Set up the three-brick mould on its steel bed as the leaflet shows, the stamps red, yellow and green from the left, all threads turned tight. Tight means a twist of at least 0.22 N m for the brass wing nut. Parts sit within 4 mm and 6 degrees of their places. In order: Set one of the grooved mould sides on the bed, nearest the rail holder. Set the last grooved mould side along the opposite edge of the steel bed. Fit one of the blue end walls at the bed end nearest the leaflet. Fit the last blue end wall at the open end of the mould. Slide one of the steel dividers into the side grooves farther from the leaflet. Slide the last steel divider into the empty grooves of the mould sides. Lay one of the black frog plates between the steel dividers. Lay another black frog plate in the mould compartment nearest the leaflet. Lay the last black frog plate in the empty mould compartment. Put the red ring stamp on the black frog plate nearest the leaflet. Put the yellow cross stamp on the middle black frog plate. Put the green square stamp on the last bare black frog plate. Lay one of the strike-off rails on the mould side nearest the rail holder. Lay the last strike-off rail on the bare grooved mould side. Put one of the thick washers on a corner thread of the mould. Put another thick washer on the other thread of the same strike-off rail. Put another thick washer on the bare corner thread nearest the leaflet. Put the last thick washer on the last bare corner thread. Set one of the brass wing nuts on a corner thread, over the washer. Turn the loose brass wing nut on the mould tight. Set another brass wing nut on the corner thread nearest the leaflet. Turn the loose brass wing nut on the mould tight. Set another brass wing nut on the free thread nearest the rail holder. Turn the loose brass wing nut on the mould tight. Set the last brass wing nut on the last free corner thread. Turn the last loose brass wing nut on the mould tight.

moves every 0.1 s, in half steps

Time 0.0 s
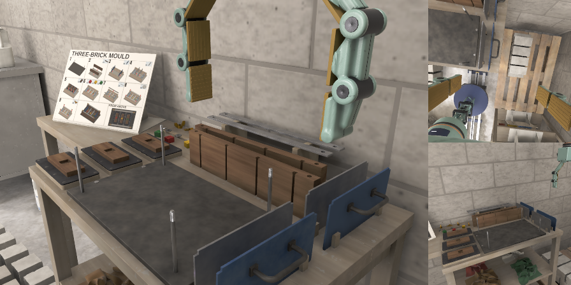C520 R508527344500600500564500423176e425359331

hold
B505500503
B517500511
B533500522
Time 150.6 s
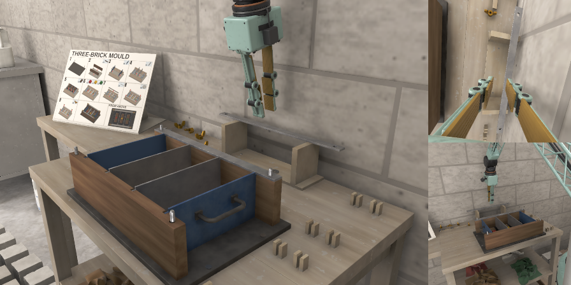C520 R533564493518597514575477562034e448413414

R531502529509500489500
R524506521509500489497
R515508516510498490500
R510508510507498493500
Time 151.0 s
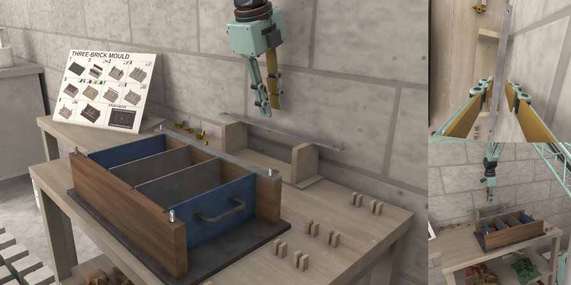C520 R538565497523596519573471561032e449415415

hold
hold
hold
hold
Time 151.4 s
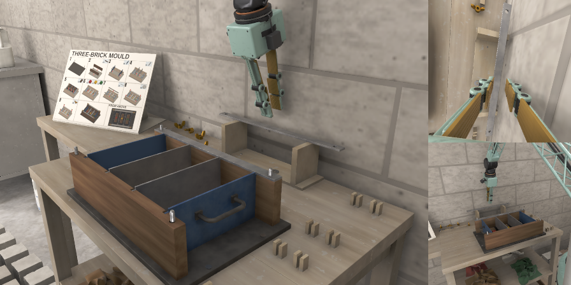C520 R538565497524595520573469561031e449415415

hold
hold
R501512501
R503528503
R506550506
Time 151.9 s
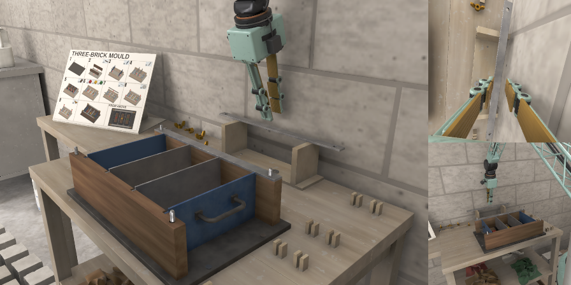C520 R539569498524595520573469561031e450416416

R506562506499502501500
R504560504
R501544501499500501500
R493520493491500508500
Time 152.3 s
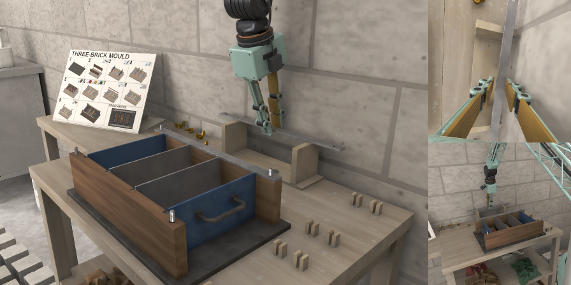C520 R539579499523595519573470561031e454423420

R487502487483500520500
R482496484477500528500
R480494483477500528500
R482496487481500524500
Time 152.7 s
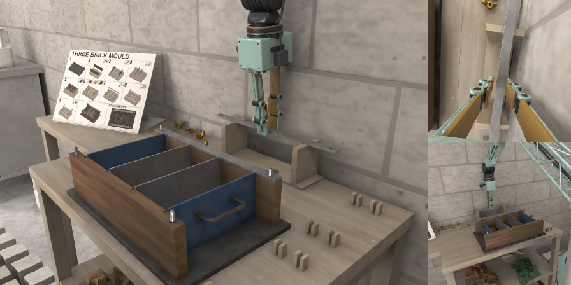C520 R536578495506600504577493564032e458429423

R485496490487500518500
R493498493493500510500
hold
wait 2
R499500501500500500483
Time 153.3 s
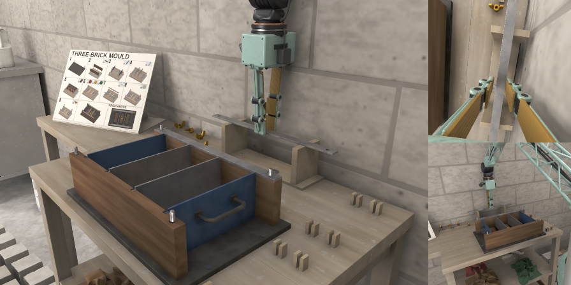C520 R535578494500600500577500564031e461433425

hold
hold
hold
hold
